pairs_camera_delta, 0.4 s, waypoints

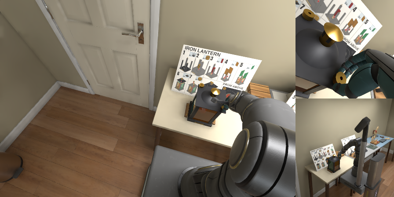R 360 45 634, 0 56 83, 61 -65 45, 19, tips 12 24 104, 20 55 105, 5 55 105. Base. Head 16 56. Camera 748, 0 -56 -83

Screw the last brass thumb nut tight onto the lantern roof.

position x=+0 y=+0 z=+1 rotation rx=+0.1 ry=+27.4 rz=+40.6 grip=-15 thumb thumb_x=+4 thumb_y=+15 thumb_z=-4 index index_x=-1 index_y=-8 index_z=-2 middle middle_x=+0 middle_y=-7 middle_z=-2 | base forward=+0 left=+0 turn_left=+0.0 | head pan=-0.1 tilt=+0.0
